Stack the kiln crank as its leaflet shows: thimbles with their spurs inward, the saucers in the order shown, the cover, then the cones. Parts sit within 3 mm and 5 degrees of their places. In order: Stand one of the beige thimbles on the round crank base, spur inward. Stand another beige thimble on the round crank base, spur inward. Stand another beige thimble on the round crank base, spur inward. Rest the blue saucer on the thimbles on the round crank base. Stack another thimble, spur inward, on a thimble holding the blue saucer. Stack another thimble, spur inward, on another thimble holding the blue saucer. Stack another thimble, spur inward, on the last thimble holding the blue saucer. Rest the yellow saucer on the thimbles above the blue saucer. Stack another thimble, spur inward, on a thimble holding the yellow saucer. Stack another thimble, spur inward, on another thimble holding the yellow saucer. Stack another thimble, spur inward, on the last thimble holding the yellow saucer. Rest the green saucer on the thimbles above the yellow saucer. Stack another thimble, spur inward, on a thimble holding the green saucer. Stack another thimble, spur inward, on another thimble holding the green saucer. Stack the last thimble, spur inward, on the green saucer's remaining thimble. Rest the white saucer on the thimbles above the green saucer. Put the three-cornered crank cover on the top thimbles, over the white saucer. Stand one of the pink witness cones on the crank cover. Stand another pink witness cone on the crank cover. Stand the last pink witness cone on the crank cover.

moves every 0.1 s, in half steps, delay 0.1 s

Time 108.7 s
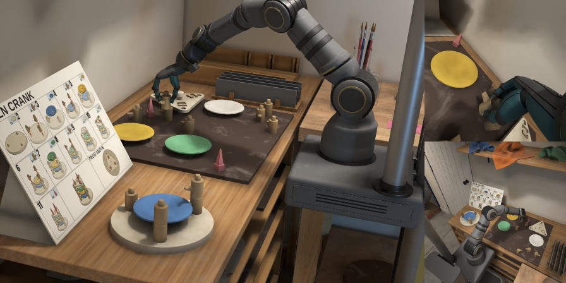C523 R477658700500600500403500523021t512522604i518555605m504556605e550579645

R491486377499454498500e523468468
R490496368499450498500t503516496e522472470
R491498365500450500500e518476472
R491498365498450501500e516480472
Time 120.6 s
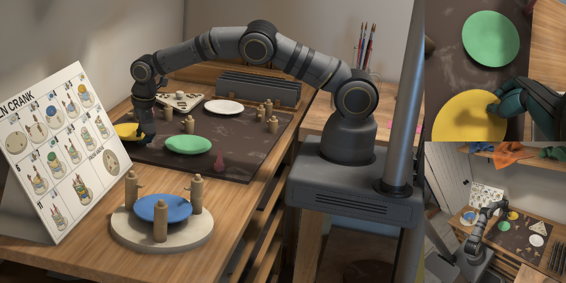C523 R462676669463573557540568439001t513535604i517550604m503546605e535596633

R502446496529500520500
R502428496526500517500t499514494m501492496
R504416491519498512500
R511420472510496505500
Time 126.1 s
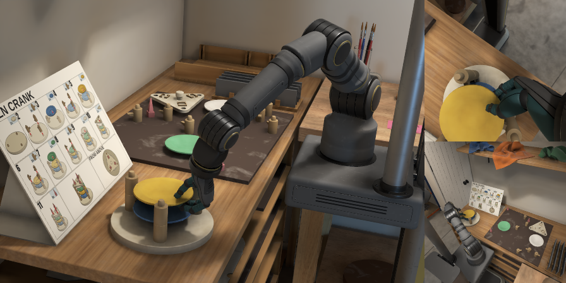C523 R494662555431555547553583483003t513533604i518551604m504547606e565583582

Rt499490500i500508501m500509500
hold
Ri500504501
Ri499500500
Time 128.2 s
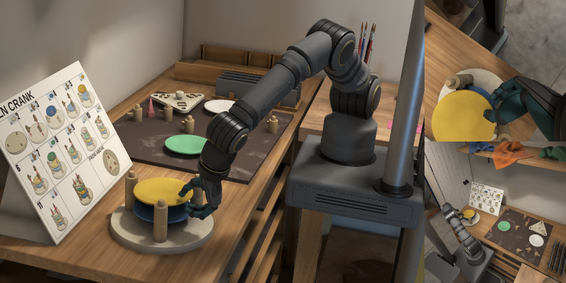C523 R499662551431555547553583483021t512523604i518556605m504556606e567582581

R509452499499502498500
R510436520498506497500
R517438544498514492500t500497500i500503500m500503499
R528458577496524486500t500491500i500508500m500509499e518454541
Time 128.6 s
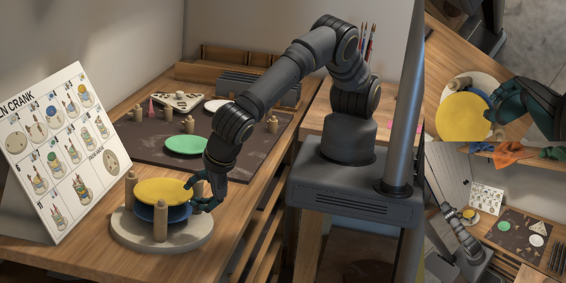C523 R501655551432555547554582482021t512523604i518556605m504556606e568579583

R536482602494534483500i500508500
R541498618492538479500
R543504626492540479500
R543506628491542477500
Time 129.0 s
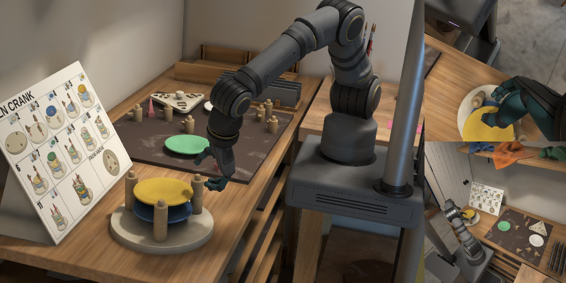C523 R507651566446563556557576469037t512515604i518564605m504565605e572570591

R544506630489542478500
R545508629488542479500
R545506629488542479500
R544508627486542480500
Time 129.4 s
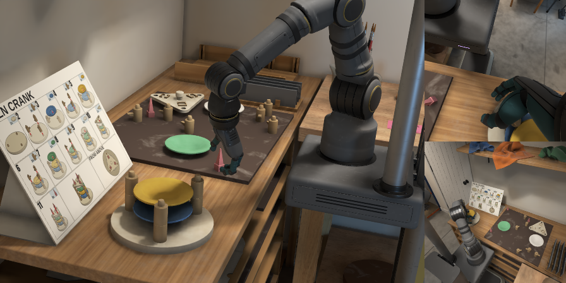C523 R516652589469572562556566450038t512514604i518565605m504565605e574563604

R543506628486540480500
R544506630485540483500
R546506631483540484500
R545508629482540485500
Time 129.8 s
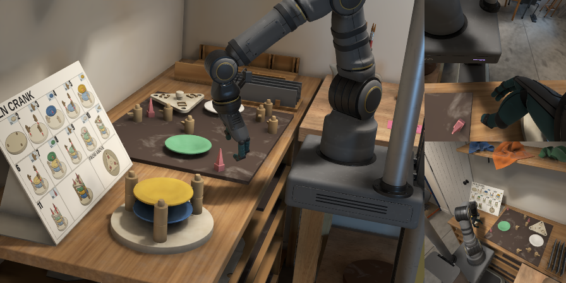C523 R525654612493580560548555432038t512514604i518565605m504565605e576560614

R545508629482540485500
R544508630482540485500e488502523
R545506632481540488500e476506519
R543508633481540488500
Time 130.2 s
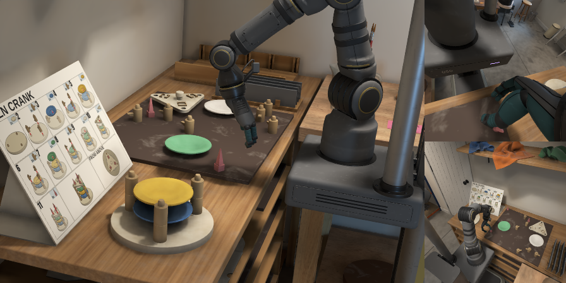C523 R535656637517587547531541414038t512514604i518565605m504565605e576559622

R541508634480542491500
R537508634480542491500
R533508636479542492500
R530510638477542493500
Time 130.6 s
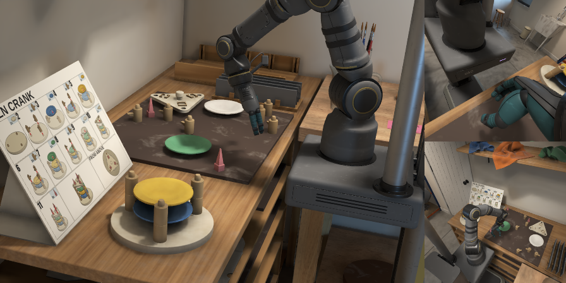C523 R541657657531590531512529405039t512514604i518565605m504565605e568562625

R528510640476542496500
R528510640477542497500e437578608
R530510638478542499500e458584619
R530510634479540501500e481590626
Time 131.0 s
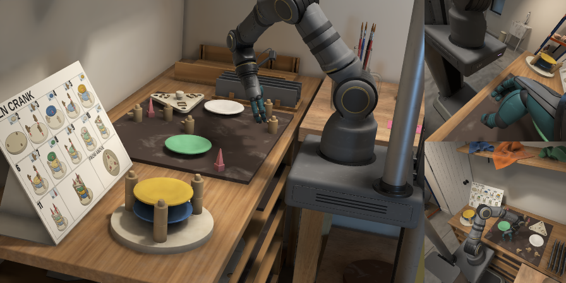C523 R547658681539592508487514402039t512514604i518565605m504565605e554573641

R528510623479536501500e511584627
R523508596485528502500e528564605
R516504565489520502500e530544573
R508502533
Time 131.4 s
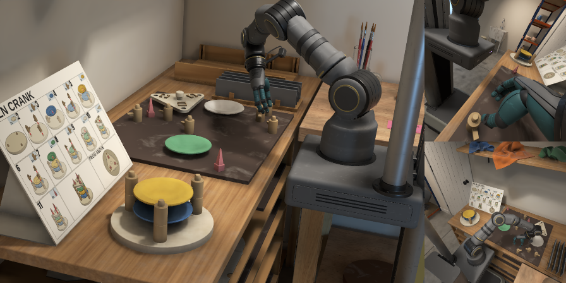C523 R552660702539591487465502406039t512514604i518565605m504565605e553588663

hold
hold
hold
hold
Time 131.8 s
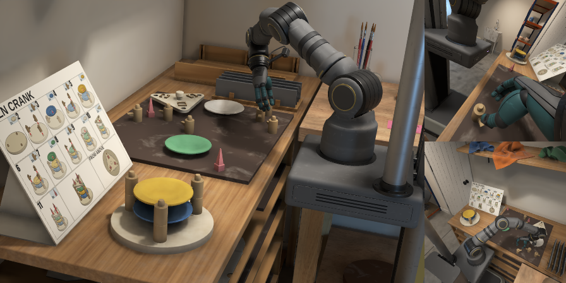C523 R553661706537591484461500408039t512514604i518565605m504565605e555591668

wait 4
R499498498
hold
hold
hold
R506522494500502500500
R513544490
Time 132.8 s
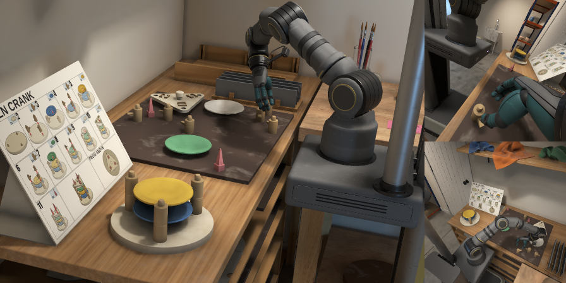C523 R553660706538591484461500408039t512514604i518565605m504565605e555591667

R518562487500502500500
R519564489
R516550492
R511534496
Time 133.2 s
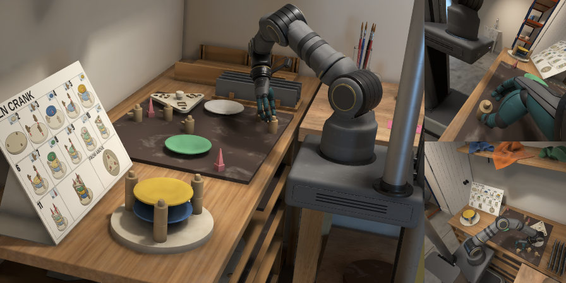C523 R555670704537591483460500408039t512514604i518565605m504565605e555593668

hold
hold
R500500500
Rt500503500i500497500m500498500
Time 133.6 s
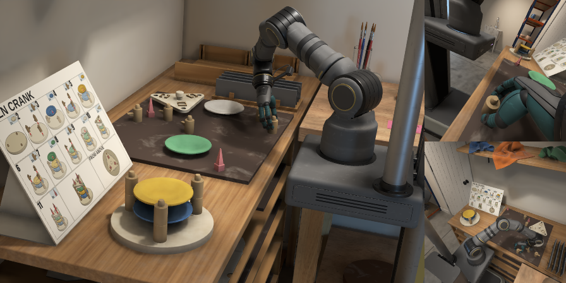C523 R557674704537591484460500408039t512514604i518565605m504565605e555594669

Rt500509500i500492500m500492500
Rt500512500i500488500m500489500
Rt500511500i500488500m500489500
Rt501500500i500499500m500501500
Rt501506498i500497498m500501499
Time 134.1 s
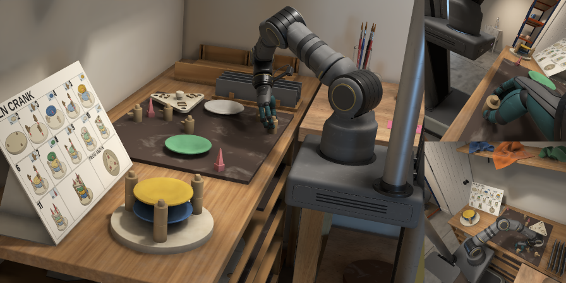C523 R557674704537591484460500408023t512521605i518556606m504557605e555594669

Rt502513496i500494497m500499498
Rt501515495i499491497m500497498
Rt501515496i499489497m500495499
hold
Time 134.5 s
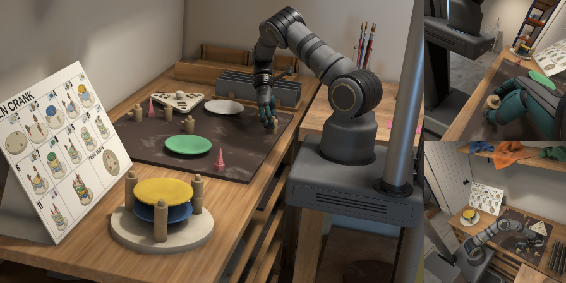C523 R557674704537591484460500408022t513523604i518557605m504558604e555594669

Rm500495499
hold
hold
R500474500
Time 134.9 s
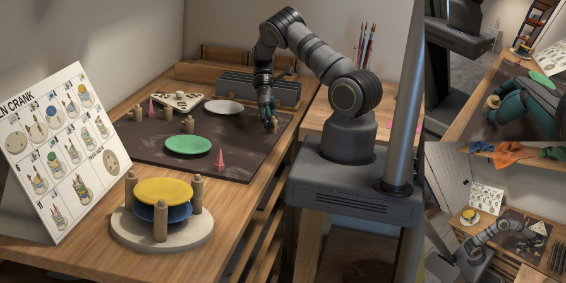C523 R557674704537591484460500408022t512523604i517557605m504557605e555594669

R499446498
R495418491e505456474
R490410480500502500500e505450462
R477424453500504500500e501444448
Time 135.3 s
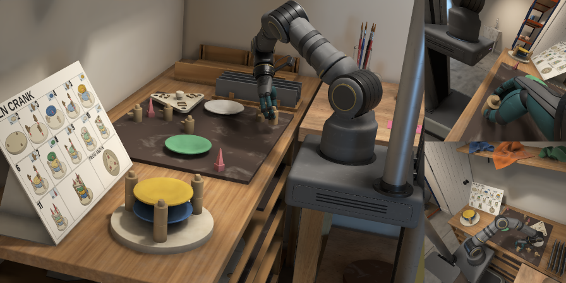C523 R557664703537591484460500408022t512523604i517556605m504557605e555590667

R465446427500508500500e501440436
R451468403500508500500e500440427
R445482390499510498500e504444425
R441488384499510498500e508448425
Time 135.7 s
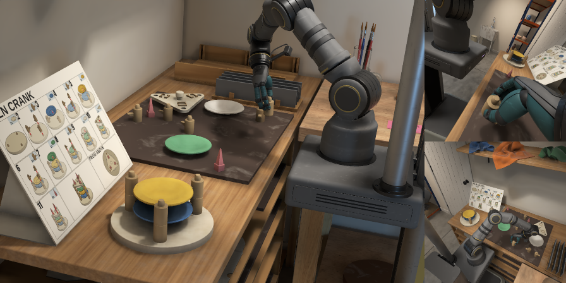C523 R550655690536592483456501410022t512523604i517556605m504557605e556579656

R440490382497510499500e515452428
R440490382498510501500e522456433
R439492380498512501500e527460437
R442492381500512500500
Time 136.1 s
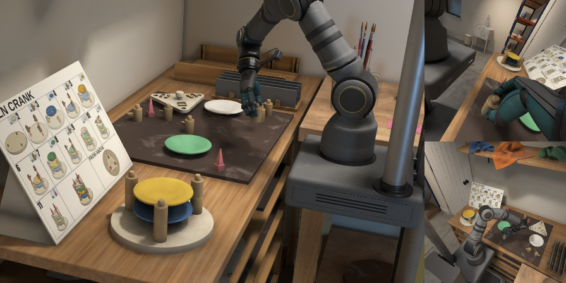C523 R540653669536591481451501413022t512523604i517556605m504557605e558571643

R442490381500512500500
R440490382498510501500
R440490382498510501500
R440490382498510501500
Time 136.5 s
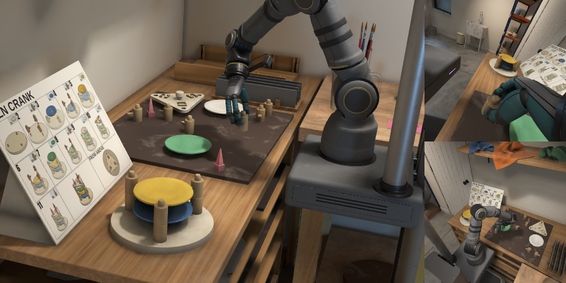C523 R529652647534591478445501416022t512523604i517556605m504557605e564564633

R440490382498512501500
R440490382498512501500
R440490382498512501500
R440490382500510500500
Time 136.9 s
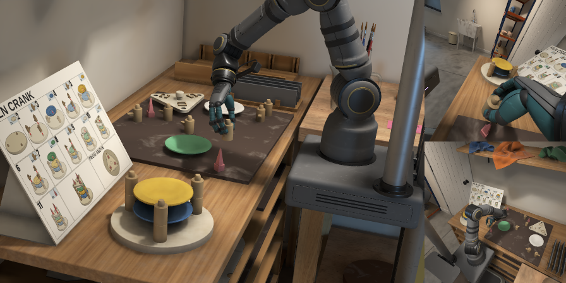C523 R519650626533591476440500420022t512523604i517556605m504557605e569561628

R440490382500510500500
R440490382498512501500
R440492382498512501500e490506464
R440492382499512503500
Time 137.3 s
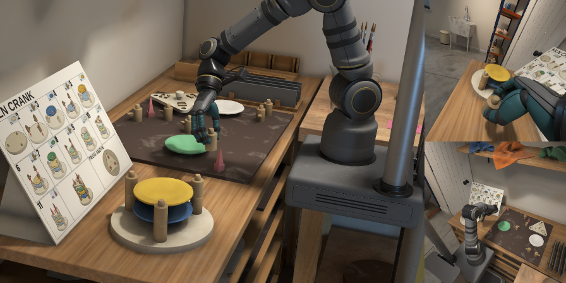C523 R508649605532591474435501424022t512523604i517556605m504557605e570561623

R440490382499510503500
R439490383499512503500
R439490383498510501500
R440490382498512501500
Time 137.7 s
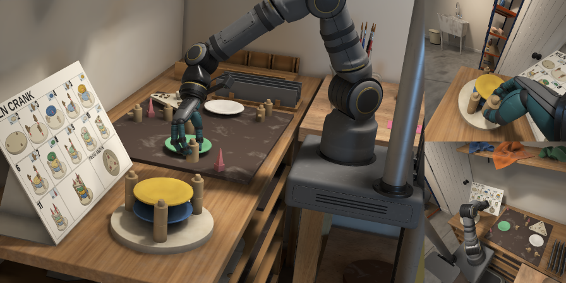C523 R498647584529591472430501428022t512523604i517556605m504557605e567563617

R443492383498510501500
R451492380499510503500
R460492379499508503500
R469492383499508503500e484528447
